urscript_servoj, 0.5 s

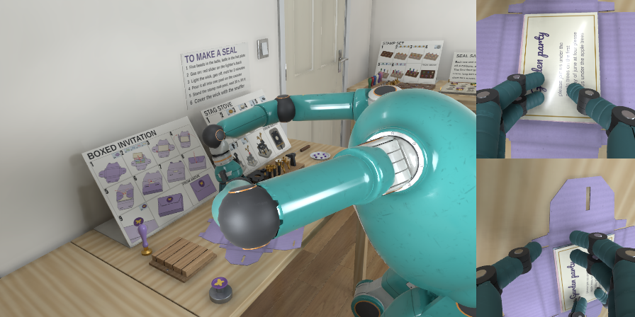R joints 112 30 -77 73 104 -94 -118, 486 17 40, -31 -1 -95, -95 -8 31, 30, tips 0 -24 145, 12 23 146, -12 23 147. L joints 92 88 -81 133 84 -36 73, 413 137 26, 16 -55 -82, -99 -13 -10, 24, tips 0 21 146, 12 -20 147, -12 -20 146. Torso joints 366. Base. Camera 65 953 607, 38 -85 -37, -92 -38 -7
servoj([1.9503, 0.5283, -1.3382, 1.2683, 1.8087, -1.6363, -2.0640]) # right
rq_move(195) # right
set_thumb([0.000, -0.024, 0.145]) # right
set_index([0.012, 0.023, 0.146]) # right
set_middle([-0.012, 0.023, 0.147]) # right
servoj([1.6052, 1.5367, -1.4092, 2.3286, 1.4616, -0.6339, 1.2679]) # left
rq_move(207) # left
set_thumb([0.000, 0.021, 0.146]) # left
set_index([0.012, -0.020, 0.147]) # left
set_middle([-0.012, -0.020, 0.146]) # left
set_torso([0.366])
set_base([0.000, 0.000, 0.0000])

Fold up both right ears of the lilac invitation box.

servoj([1.9253, 0.5121, -1.3471, 1.2474, 1.7843, -1.6172, -2.0786]) # right
rq_move(194) # right
set_middle([-0.012, 0.024, 0.147]) # right
servoj([1.5897, 1.5149, -1.4252, 2.2991, 1.4828, -0.6317, 1.2444]) # left
rq_move(193) # left
set_thumb([0.000, 0.022, 0.146]) # left
set_index([0.012, -0.020, 0.146]) # left
set_middle([-0.012, -0.034, 0.151]) # left
set_base([0.000, 0.000, 0.0001])
